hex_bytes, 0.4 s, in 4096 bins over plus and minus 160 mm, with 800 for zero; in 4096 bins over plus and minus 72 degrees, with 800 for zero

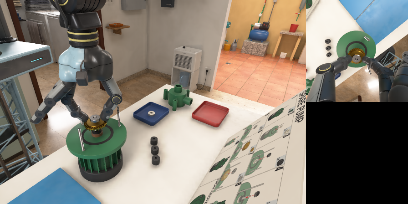R -144 279 406, -2 100 0, -99 -2 -14, 29, tips 0 -27 176, 30 125 157, 0 25 178, -30 124 157. Base. Camera 467, 2 51 86, 100 -3 0

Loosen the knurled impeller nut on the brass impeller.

7FE7FC802800800800EFA80080B7F98008008008007EB802800800800800800800
